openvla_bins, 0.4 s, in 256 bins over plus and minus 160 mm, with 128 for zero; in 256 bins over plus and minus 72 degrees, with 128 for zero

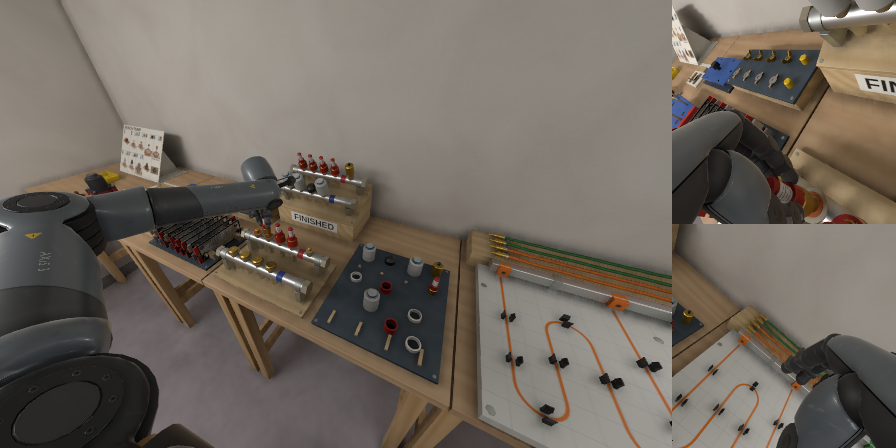R 469 82 183, 0 82 58, 38 -53 76, 96, tips 17 -13 122, 29 106 123, 6 107 125, -18 107 121. L -236 -5 749, 5 86 51, 60 38 -70, 15, tips 16 -28 123, 25 -60 125, 6 -60 124, -13 -42 57. Base. Head 22 36. Camera 577, 0 -81 -58

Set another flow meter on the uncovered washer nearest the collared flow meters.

128 128 128 128 128 128 255 128 128 128 128 128 128 128 128 128 128 128 128 130 131 129 132 129 127 1 128 128 128 128 128 128 128 128 128 128 128 128 128 128 128 128 128
